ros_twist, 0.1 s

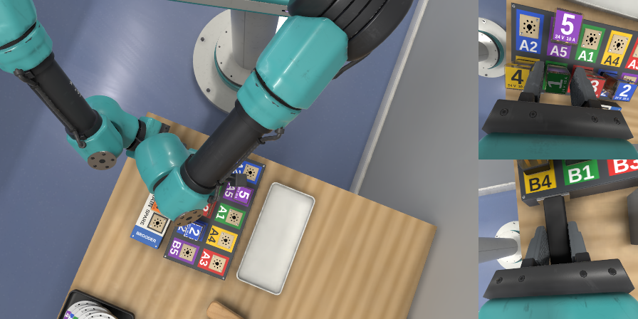R 561 -124 23, 14 71 -69, 98 -20 -1, 30. L 623 -16 89, 9 41 -91, 98 -20 0, 42. Camera 652 43 878, -11 -2 -99, -15 99 0

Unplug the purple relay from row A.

right_twist: {linear: {x: 0.000, y: 0.000, z: 0.000}, angular: {x: 0.00, y: 0.00, z: 0.00}}
right_gripper: {position: 0.000}
left_twist: {linear: {x: 0.025, y: 0.110, z: 0.107}, angular: {x: 0.12, y: -0.03, z: -0.01}}
left_gripper: {position: 0.050}
